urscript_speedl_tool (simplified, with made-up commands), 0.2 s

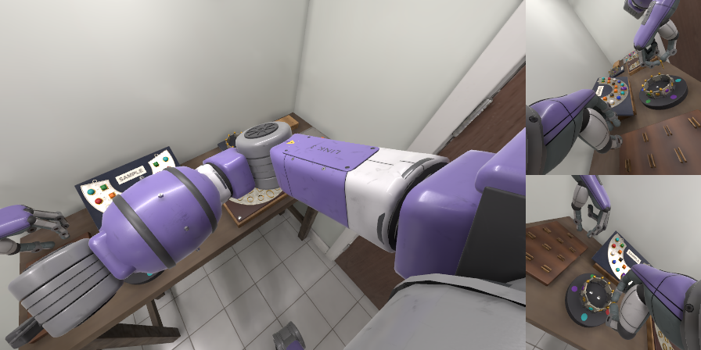R -246 432 137, 12 99 8, -55 0 83, 0, tips 17 36 106, 20 54 108, 6 44 66, -11 42 58. L -455 433 165, 12 98 16, -60 20 -78, 16, tips 15 -31 124, 24 -61 125, 6 -62 125, -10 -40 66. Base. Head -34 52. Camera 508, 0 79 62, 100 0 0

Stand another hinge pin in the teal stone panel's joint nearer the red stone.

right: speedl(in_tool([0.016, -0.008, 0.037, 0.00, 0.00, 0.00]), a=5)
right: rq_move(255)
right: set_thumb([0.000, 0.000, 0.000])
right: set_index([0.000, 0.000, 0.000])
right: set_middle([0.000, 0.000, 0.000])
right: set_ring([0.000, 0.000, 0.000])
left: speedl(in_tool([0.000, 0.000, 0.000, 0.00, 0.00, 0.00]), a=5)
left: rq_move(213)
left: set_thumb([0.000, 0.000, 0.000])
left: set_index([0.000, 0.000, 0.000])
left: set_middle([0.000, 0.000, 0.000])
left: set_ring([0.000, 0.000, 0.000])
set_base([0.000, 0.000, 0.00])
set_head([0.00, 0.00])
